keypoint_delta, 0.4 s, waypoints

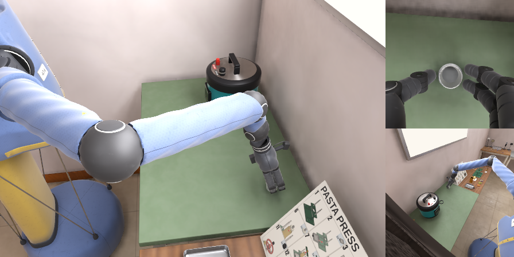R 261 861 711, 33 94 5, 13 0 -99, 47, tips 0 -36 176, 15 34 178, -15 34 178. Base. Camera 916, -2 66 75, 100 3 0

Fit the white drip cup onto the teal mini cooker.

R499500499501500493500500509t500503501i500496500m500496500 B500500500
